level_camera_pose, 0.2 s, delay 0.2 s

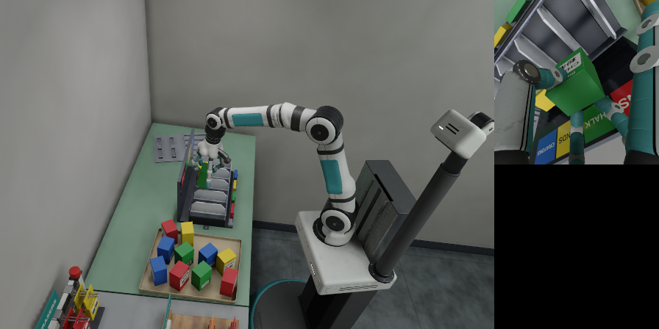R -39 997 1109, -11 99 0, -98 -11 17, 47, tips 0 -31 147, 100 -32 140, 18 26 147, -19 26 146, -92 -30 144. Base. Camera 1228, 9 65 75, 99 -13 0
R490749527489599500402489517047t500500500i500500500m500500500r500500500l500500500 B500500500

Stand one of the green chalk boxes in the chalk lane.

R489753534488599501401488504032t500509497m497492497r503494498l503501501
